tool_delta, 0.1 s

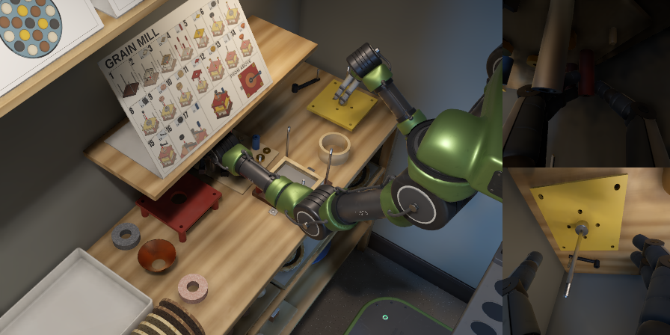R 328 1285 1450, -16 93 32, -63 15 -76, 115, tips 0 -67 145, 12 65 147, -12 65 147. L -112 1366 1279, 8 70 71, -99 0 11, 16, tips 0 18 146, 12 -15 147, -12 -15 147. Base. Camera 1427, 1 76 65, 100 -1 0

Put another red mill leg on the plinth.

R500500500500500500500t500500500m500500500 L500500500500500500485t500491496i500508497m500507497 B500500500
